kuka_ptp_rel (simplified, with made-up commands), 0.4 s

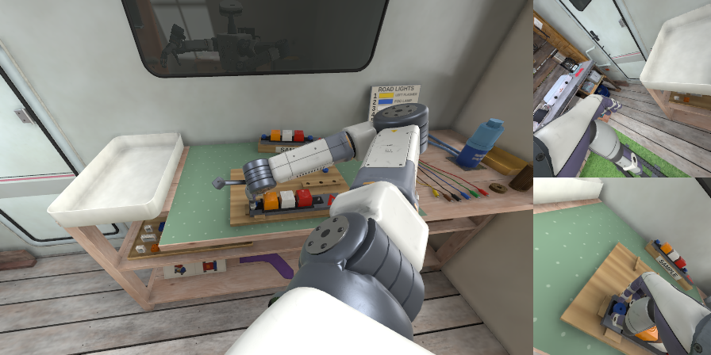R joints 40 97 -61 132 40 -74 102, 388 -468 53, 1 -1 -100, 62 -78 1, 10, tips 17 28 124, 16 61 126, 6 45 70, -10 42 62, -22 41 56. L joints 89 14 -68 86 53 -97 62, 625 2 258, 0 0 -100, -100 0 0, 96, tips 15 12 123, 21 -106 124, 4 -106 125, -13 -107 122, -28 -104 102. Torso joints 649. Base. Head -59 39. Camera 95 -74 553, 40 -67 -63, -86 -52 0

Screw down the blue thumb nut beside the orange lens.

R: GRIP(16.3)
R: SET_thumb({thumb_x -9.9, thumb_y -8.2, thumb_z 1.5})
R: SET_index({index_x 6.9, index_y 7.2, index_z 1.5})
L: PTP_REL {A1 0.00, A2 -0.04, A3 -0.01, A4 -0.05, A5 -0.01, A6 0.01, A7 -0.01}
